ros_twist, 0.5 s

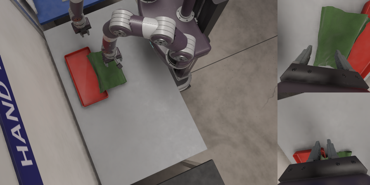R 448 -224 81, 1 0 -100, -100 -1 -1, 24. L 356 2 74, 0 0 -100, 100 0 0, 76. Base. Camera 396 522 1462, -7 -21 -98, -92 38 -1

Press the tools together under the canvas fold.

right_twist: {linear: {x: 0.001, y: 0.000, z: 0.000}, angular: {x: 0.00, y: 0.00, z: 0.00}}
right_gripper: {position: 0.024}
left_twist: {linear: {x: -0.013, y: -0.003, z: -0.086}, angular: {x: 0.00, y: 0.01, z: 0.02}}
left_gripper: {position: 0.076}
cmd_vel: {linear: {x: 0.000, y: 0.000}, angular: {z: 0.000}}
